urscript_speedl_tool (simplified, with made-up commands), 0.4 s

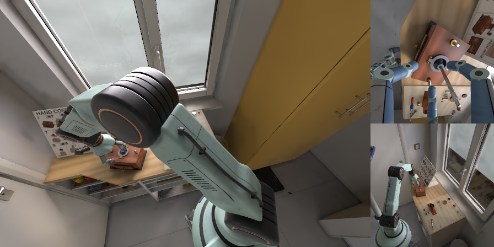R -350 563 293, 2 98 17, 9 -18 98, 63, tips 0 -39 147, 34 20 147, -34 20 147. Base. Camera 733, 0 76 65, 100 0 0

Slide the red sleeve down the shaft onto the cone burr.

speedl(in_tool([-0.091, 0.054, -0.183, 0.04, 0.01, 0.00]), a=5)
rq_move(192)
set_thumb([0.000, 0.027, 0.000])
set_index([-0.016, -0.011, 0.000])
set_middle([0.018, -0.008, 0.000])
set_base([0.000, 0.000, 0.000])
